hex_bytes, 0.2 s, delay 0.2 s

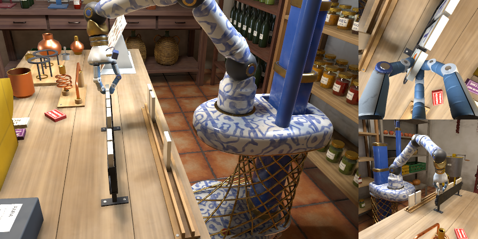R -233 419 945, 13 95 -29, -97 6 -25, 7, tips 0 -16 146, 7 7 143, -6 7 143. Base. Camera 577, 2 48 88, 100 -5 0

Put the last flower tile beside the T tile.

8068007EF800800800EDB8007F280781E8128067E1812807800800800
